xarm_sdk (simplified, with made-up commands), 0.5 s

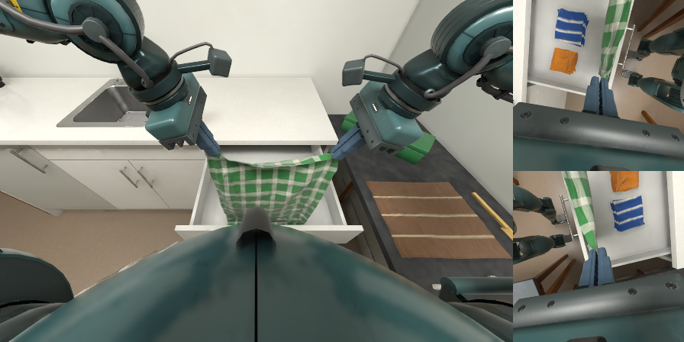R 351 -169 1166, 13 29 -95, 99 -1 13, 2. L 349 87 1179, 12 -29 -95, -99 0 -13, 2. Base. Head 0 52. Camera 105 0 1415, 62 0 -78, 0 -100 0
right.set_servo_cartesian([351.0, -168.6, 1166.4, 172.2, -16.9, 91.9])
right.set_gripper_position(17)
left.set_servo_cartesian([349.3, 86.5, 1179.2, -172.3, -16.6, -92.4])
left.set_gripper_position(12)
base.move(0.0, 0.0, 0.0)
head.move(-0.1, 51.5)

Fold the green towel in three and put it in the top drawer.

right.set_servo_cartesian([431.3, -169.3, 1098.7, 167.6, -14.9, 92.9])
right.set_gripper_position(0)
left.set_servo_cartesian([429.6, 85.9, 1111.3, -168.0, -14.6, -93.5])
left.set_gripper_position(14)
base.move(0.0, 0.2, 0.0)
